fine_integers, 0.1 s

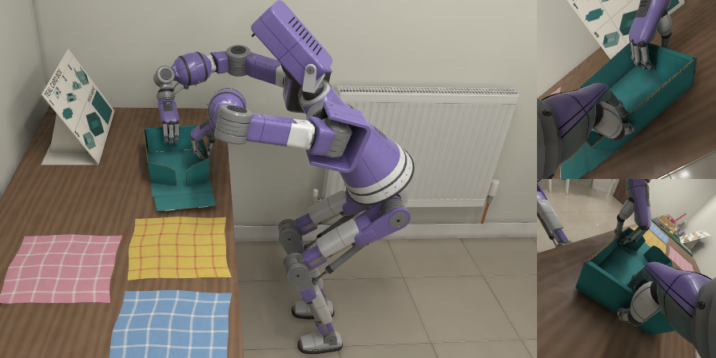R 585 -187 44, 0 0 -100, -16 99 0, 25, tips 16 30 123, 20 70 125, 4 71 125, -12 70 121. L 470 -45 61, -12 -1 -99, -99 0 12, 0, tips 16 -40 124, 19 -52 124, 4 -51 125, -13 -48 121. Base. Camera 471 1662 1051, -11 -84 -54, -99 9 6
58492,-18704,4362,-2562,31279,-50,2512,1553,3015,12311,2043,7002,12509,374,7052,12510,-1220,6971,12116,46995,-4486,6071,21522,-21597,-1218,0,1566,-3961,12366,1944,-5239,12423,423,-5051,12471,-1269,-4777,12101,0,0,0

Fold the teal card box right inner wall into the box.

58590,-18795,4220,-2556,31294,-65,714,1552,3571,12211,2043,6392,12399,374,6695,12396,-1219,7033,12158,47076,-4472,5480,21569,-21546,-1293,0,1827,-6960,10917,2018,-3765,11714,459,-4332,12080,-1093,-4285,11834,2,-11,1
